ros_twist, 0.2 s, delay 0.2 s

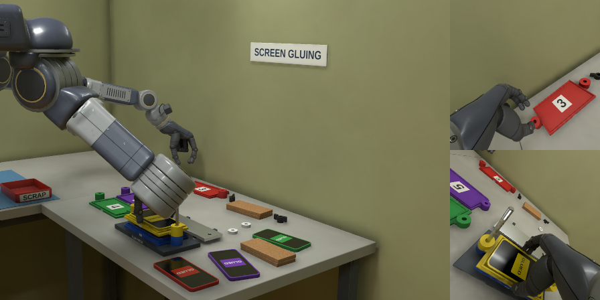R 372 -118 61, 1 -4 -100, 100 -1 1, 68, tips 14 4 124, 24 87 125, 7 86 126, -10 43 56, -22 42 51. L 709 254 84, -2 -21 -98, -100 9 0, 31, tips 15 -24 124, 24 -70 125, 7 -70 125, -10 -40 66, -21 -39 60. Base. Camera -307 -1252 500, 61 77 -20, 79 -62 2

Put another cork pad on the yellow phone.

right_twist: {linear: {x: 0.000, y: 0.000, z: 0.000}, angular: {x: 0.00, y: 0.00, z: 0.00}}
right_gripper: {position: 0.073}
right_thumb: {thumb_x: 0.005, thumb_y: -0.001, thumb_z: 0.000}
right_index: {index_x: 0.000, index_y: 0.000, index_z: 0.000}
right_middle: {middle_x: 0.000, middle_y: 0.000, middle_z: 0.000}
right_ring: {ring_x: 0.000, ring_y: -0.005, ring_z: 0.020}
right_little: {little_x: -0.004, little_y: -0.002, little_z: 0.013}
left_twist: {linear: {x: 0.000, y: 0.000, z: 0.000}, angular: {x: 0.00, y: 0.00, z: 0.00}}
left_gripper: {position: 0.031}
left_thumb: {thumb_x: 0.000, thumb_y: 0.000, thumb_z: 0.000}
left_index: {index_x: 0.000, index_y: 0.000, index_z: 0.000}
left_middle: {middle_x: 0.000, middle_y: 0.000, middle_z: 0.000}
left_ring: {ring_x: 0.000, ring_y: 0.000, ring_z: 0.000}
left_little: {little_x: 0.000, little_y: 0.000, little_z: 0.000}
cmd_vel: {linear: {x: 0.000, y: 0.000}, angular: {z: 0.00}}
